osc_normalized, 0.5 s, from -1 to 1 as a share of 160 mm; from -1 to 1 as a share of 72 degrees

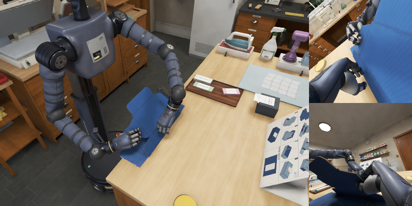R 435 -143 985, 24 94 -25, 72 0 69, 0, tips 15 38 124, 21 50 126, 4 51 125, -12 51 122, -28 49 109. L 520 -25 949, -8 17 -98, 11 98 16, 21, tips 15 -29 125, 21 -64 125, 4 -65 125, -12 -66 122, -28 -67 109. Base. Camera 870 -669 1799, -39 62 -68, 85 52 -1

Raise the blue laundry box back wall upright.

[0.000, 0.000, 0.000, 0.000, 0.000, 0.000, 1.00, 0.000, 0.000, 0.000, 0.000, 0.000, 0.000, 0.000, 0.000, 0.000, 0.000, 0.000, 0.000, 0.000, 0.000, 0.000, -0.003, -0.030, -0.002, 0.000, 0.000, 0.000, 0.57, 0.000, 0.000, 0.000, 0.000, 0.000, 0.000, 0.000, 0.000, 0.000, 0.000, 0.000, 0.000, 0.000, 0.000, 0.000, 0.000, 0.000, 0.000]
